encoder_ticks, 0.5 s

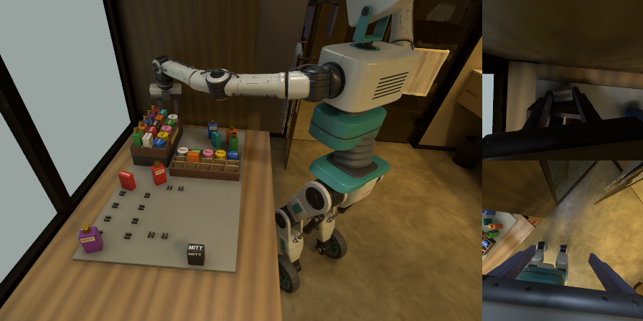R joints 152 20 -113 86 -34 99 -122, 362 -87 442, 0 0 -100, 0 -100 0, 128. L joints 76 47 -65 33 77 -84 -38, 589 540 72, 13 -5 -99, -38 -92 0, 51. Torso joints 354. Base. Camera -470 880 664, 64 -47 -61, -55 -83 6
3778,2275,760,3023,1664,3173,657,128,2915,2580,1312,2425,2928,1095,1610,51,354,0,0,2048

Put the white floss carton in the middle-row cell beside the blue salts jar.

3778,2276,760,3024,1664,3173,658,128,2945,2589,1315,2442,2918,1058,1621,39,354,0,0,2048
